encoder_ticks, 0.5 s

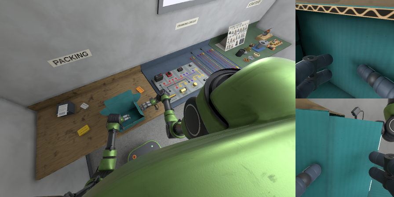R joints 25 2 75 44 -93 -124, 434 -162 103, -2 100 -8, -18 7 98, 64, tips 0 -41 145, 12 40 146, -12 40 146. L joints -26 -5 94 -10 -83 -59, 435 0 33, 19 -56 -81, 4 83 -56, 33, tips 0 26 145, 12 -24 146, -12 -24 146. Torso joints 781. Base. Camera 88 -34 920, 44 -24 -87, -48 -88 0
2327,2074,2905,2549,990,634,64,0,-41,145,12,40,146,-12,40,146,1749,1991,3119,1937,1103,1382,33,0,26,145,12,-24,146,-12,-24,146,781,0,0,2048

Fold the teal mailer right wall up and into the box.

2291,2032,3015,2467,1015,702,70,0,-47,145,12,40,147,-12,40,146,1752,1990,3105,1941,1116,1381,55,0,48,148,12,-25,147,-12,-25,146,780,0,0,2048
